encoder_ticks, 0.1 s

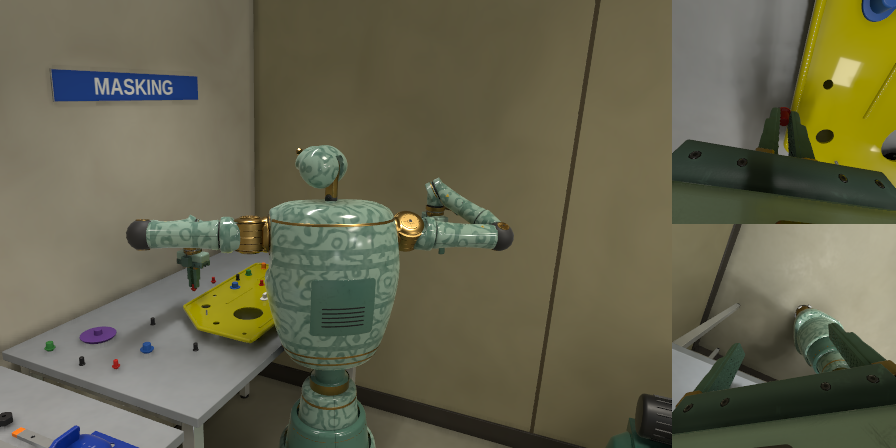R joints 134 100 -105 131 -137 145 -123, 284 -428 242, -1 -1 -100, -98 -18 1, 110. L joints 90 85 -95 115 -124 96 -34, 378 430 95, 0 0 -100, -58 -81 0, 12. Torso joints 336. Base. Camera -1403 291 794, 95 -20 -26, -20 -98 3
3575,3182,855,3540,490,3693,643,110,3076,3014,968,3357,633,3138,1663,12,336,0,0,2048

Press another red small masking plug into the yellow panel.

3575,3182,855,3539,491,3692,643,110,3143,2961,911,3410,631,3150,1761,0,336,0,0,2048
